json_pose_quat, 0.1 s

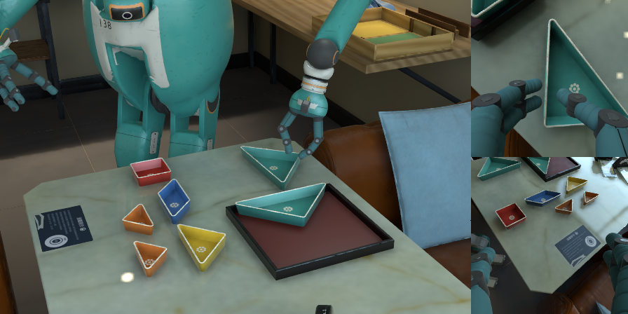R 438 -52 939, 0 74 -68, 97 16 17, 126, tips 0 -75 146, 12 74 147, -12 74 147. L 151 463 761, 29 -16 -94, 7 -98 19, 17, tips 0 17 145, 12 -17 147, -12 -16 146. Base. Camera 1499 909 1441, -82 -37 -44, -40 92 -3
{"right": {"position": [0.438, -0.052, 0.939], "rotation": [0.249, -0.567, -0.719, -0.315], "gripper": 0.126, "thumb": [0.000, -0.075, 0.146], "index": [0.012, 0.074, 0.147], "middle": [-0.012, 0.074, 0.147]}, "left": {"position": [0.151, 0.463, 0.761], "rotation": [0.088, 0.985, 0.047, 0.141], "gripper": 0.017, "thumb": [0.000, 0.017, 0.145], "index": [0.012, -0.017, 0.147], "middle": [-0.012, -0.016, 0.146]}, "base": [0.000, 0.000, 0.000]}

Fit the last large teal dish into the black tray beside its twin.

{"left": {"position": [0.150, 0.463, 0.760], "rotation": [0.089, 0.985, 0.047, 0.140], "middle": [-0.012, -0.017, 0.146]}}
